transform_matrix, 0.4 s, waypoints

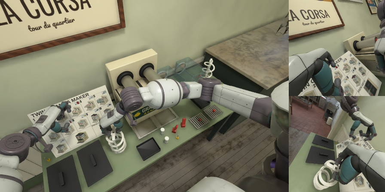R 588 261 179, 0 0 -100, 39 92 0, 16, tips 22 40 153, 30 79 154, 6 74 154. L 724 428 263, 34 -39 -86, -73 46 -50, 28, tips 24 -24 133, 25 -92 135, 8 -54 92. Base. Camera 191 286 869, 58 -31 -75, -50 -86 -2
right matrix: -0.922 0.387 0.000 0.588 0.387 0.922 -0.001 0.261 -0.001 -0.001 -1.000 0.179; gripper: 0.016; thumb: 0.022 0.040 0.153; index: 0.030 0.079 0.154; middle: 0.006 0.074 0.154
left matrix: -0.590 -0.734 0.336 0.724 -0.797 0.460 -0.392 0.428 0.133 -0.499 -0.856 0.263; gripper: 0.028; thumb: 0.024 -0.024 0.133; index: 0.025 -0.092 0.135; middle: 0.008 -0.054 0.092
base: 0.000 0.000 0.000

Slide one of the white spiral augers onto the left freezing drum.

right matrix: -0.922 0.387 0.000 0.588 0.387 0.922 -0.001 0.261 -0.001 -0.001 -1.000 0.182; gripper: 0.001; thumb: 0.024 0.065 0.144; index: 0.030 0.063 0.149; middle: 0.006 0.066 0.151
left matrix: -0.590 -0.735 0.336 0.724 -0.797 0.460 -0.392 0.428 0.133 -0.499 -0.856 0.263; gripper: 0.029; index: 0.025 -0.092 0.134
